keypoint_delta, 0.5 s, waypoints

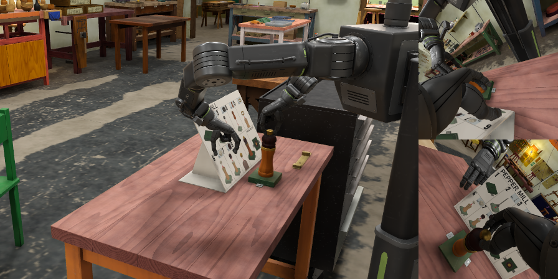R 229 506 1493, 1 100 -1, -99 1 12, 17, tips 12 25 104, 20 55 105, 5 55 104, -8 35 47, -18 35 43. L 73 538 1375, 12 99 -3, -97 11 -21, 50, tips 12 -8 105, 20 -70 105, 5 -71 105, -8 -34 56, -18 -33 51. Base. Camera 690, 1 34 94, 100 -4 0

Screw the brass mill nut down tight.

R500499501504501520494500481t500496500i500503500m500504500r500499500l500499501 L500500500495501499504500501t500500500i500501500m500500500r500500500l500500500 B500500500
